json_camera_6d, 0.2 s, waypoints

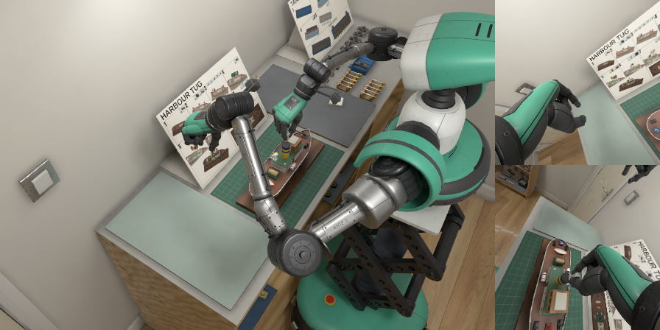R 124 -93 1334, -3 65 76, -79 45 -42, 0, tips 16 36 124, 18 54 126, 7 45 63, -10 43 56, -22 42 51. L -104 -53 1067, 1 63 77, 84 41 -35, 9, tips 15 -30 124, 15 -64 125, 6 -43 74, -10 -40 66, -22 -39 59. Base. Camera 1155, 0 -64 -77
{"right": {"position": [0.124, -0.093, 1.334], "rotation": [0.615, 0.610, -0.500, -0.788, 0.447, -0.423], "gripper": 0.000, "thumb": [0.016, 0.036, 0.124], "index": [0.018, 0.054, 0.126], "middle": [0.007, 0.045, 0.063], "ring": [-0.010, 0.043, 0.056], "little": [-0.022, 0.042, 0.051]}, "left": {"position": [-0.104, -0.053, 1.067], "rotation": [0.542, -0.653, 0.529, 0.841, 0.414, -0.349], "gripper": 0.009, "thumb": [0.015, -0.030, 0.124], "index": [0.015, -0.064, 0.125], "middle": [0.006, -0.043, 0.074], "ring": [-0.010, -0.040, 0.066], "little": [-0.022, -0.039, 0.059]}, "base": [0.000, 0.000, 0.000]}

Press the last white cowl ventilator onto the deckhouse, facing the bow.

{"right": {"position": [0.120, -0.046, 1.331], "rotation": [0.660, 0.579, -0.478, -0.750, 0.481, -0.453], "gripper": 0.000, "thumb": [0.017, 0.050, 0.120], "index": [0.019, 0.040, 0.120], "middle": [0.007, 0.044, 0.064], "ring": [-0.010, 0.043, 0.056], "little": [-0.021, 0.041, 0.052]}, "left": {"position": [-0.104, -0.053, 1.067], "rotation": [0.541, -0.653, 0.529, 0.841, 0.417, -0.345], "gripper": 0.009, "thumb": [0.015, -0.029, 0.125], "index": [0.015, -0.065, 0.125], "middle": [0.006, -0.043, 0.073], "ring": [-0.010, -0.040, 0.065], "little": [-0.021, -0.039, 0.059]}, "base": [0.000, 0.000, 0.000]}
